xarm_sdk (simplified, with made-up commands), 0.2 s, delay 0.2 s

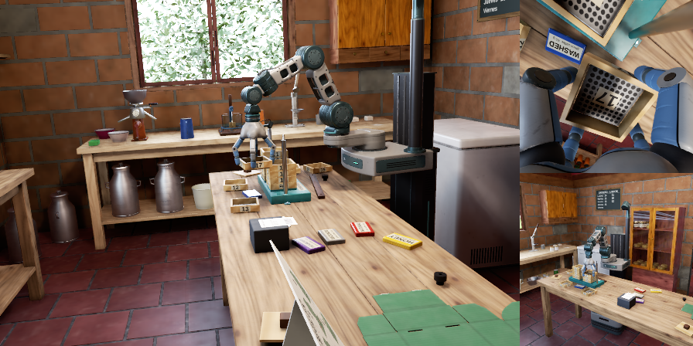R 601 38 189, 1 0 -100, 34 94 0, 115, tips 0 -66 157, 68 0 158, 0 68 158, -66 0 158. Base. Camera 1103 1839 567, -27 -94 -22, -96 29 -5
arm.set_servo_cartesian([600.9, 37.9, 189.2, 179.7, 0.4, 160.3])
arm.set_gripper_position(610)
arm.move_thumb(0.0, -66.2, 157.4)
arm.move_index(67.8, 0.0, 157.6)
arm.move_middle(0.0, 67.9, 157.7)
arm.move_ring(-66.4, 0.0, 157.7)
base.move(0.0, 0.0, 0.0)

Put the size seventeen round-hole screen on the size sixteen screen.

arm.set_servo_cartesian([541.7, -33.6, 212.6, 179.9, 0.2, 157.2])
arm.set_gripper_position(531)
arm.move_thumb(0.0, -50.2, 156.6)
arm.move_index(43.5, 0.0, 156.3)
arm.move_middle(0.0, 43.5, 156.4)
arm.move_ring(-41.3, 0.0, 155.6)
